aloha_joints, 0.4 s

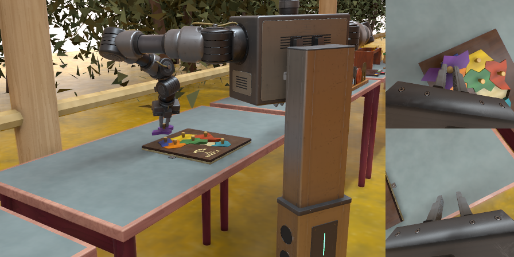R joints 90 58 -110 121 -48 -33 -51, 528 -319 138, 52 12 -85, 24 -97 1, 32. L joints 93 43 -120 118 -48 -37 -33, 542 268 108, 50 -7 -86, -13 -99 0, 16. Torso joints 912. Base. Camera -1115 872 558, 88 -39 -26, -41 -91 -2
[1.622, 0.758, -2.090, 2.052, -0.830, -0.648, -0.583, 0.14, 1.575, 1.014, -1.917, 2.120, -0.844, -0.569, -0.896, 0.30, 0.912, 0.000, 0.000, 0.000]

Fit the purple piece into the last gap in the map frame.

[1.592, 0.678, -2.055, 2.149, -0.791, -0.656, -0.760, 0.00, 1.579, 1.014, -1.917, 2.124, -0.849, -0.567, -0.892, 0.30, 0.910, 0.000, 0.000, 0.000]
